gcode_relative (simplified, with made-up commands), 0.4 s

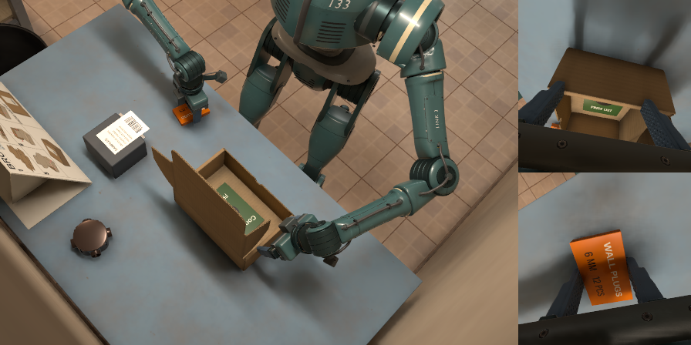R 292 -208 20, -2 -2 -100, 41 91 -2, 55. L 489 198 94, -10 -47 -88, 98 -20 0, 100. Base. Camera 965 318 1359, -42 -18 -89, -55 83 9

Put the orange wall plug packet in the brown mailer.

T1 G91 G1 X1.1 Y0.4 Z58.7 A0.0 B0.0 C0.0 S45.7
T2 G91 G1 X0.0 Y0.0 Z0.0 A0.0 B0.0 C0.0 S99.9
